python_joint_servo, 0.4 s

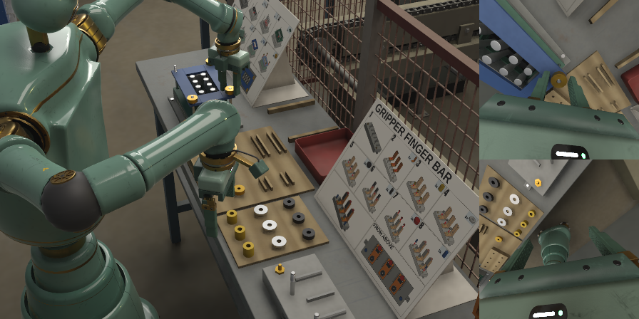R joints 121 49 -104 104 -110 110 -152, 471 -245 220, 0 -1 -100, -17 -99 1, 110. L joints 125 72 -124 113 123 -95 126, 424 378 120, 1 -1 -100, 86 -51 1, 37. Torso joints 325. Base. Camera 607 -1144 1041, -8 79 -61, 100 9 -2
right.servo_j([2.112, 0.854, -1.819, 1.816, -1.918, 1.921, -2.660])
right.gripper.move(0.110)
left.servo_j([2.184, 1.259, -2.166, 1.971, 2.149, -1.653, 2.193])
left.gripper.move(0.037)
torso.move(0.325)
base.move(0.000, 0.000, 0.000)

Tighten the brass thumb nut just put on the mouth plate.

left.servo_j([2.133, 1.264, -2.107, 1.970, 2.147, -1.680, 1.798])
left.gripper.move(0.020)
